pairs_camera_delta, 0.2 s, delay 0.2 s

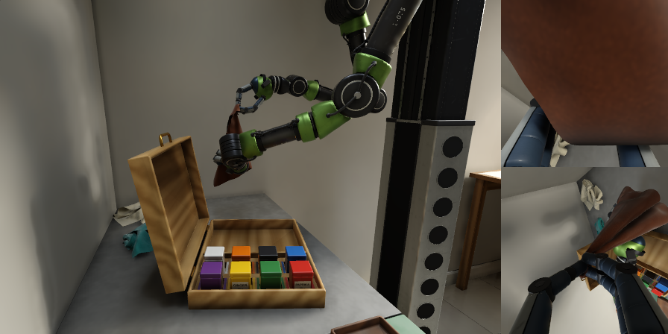R -40 -210 924, -72 66 -23, 65 75 11, 0, tips 0 -5 142, 12 5 145, -12 6 145. L -107 -21 976, -48 -5 87, 72 55 43, 0, tips 0 4 142, 12 -7 145, -12 -3 144. Base. Camera 399, 0 -98 -22

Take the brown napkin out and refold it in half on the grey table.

R: thumb thumb_x=+0 thumb_y=+9 thumb_z=-4 index index_x=+0 index_y=-8 index_z=-3 middle middle_x=+0 middle_y=-8 middle_z=-3 | L: position x=+4 y=+2 z=-14 rotation rx=-0.7 ry=-1.5 rz=+1.0 thumb thumb_x=+0 thumb_y=-8 thumb_z=-3 index index_x=+0 index_y=+9 index_z=-4 middle middle_x=+0 middle_y=+7 middle_z=-3 | base forward=+0 left=+0 turn_left=+0.0
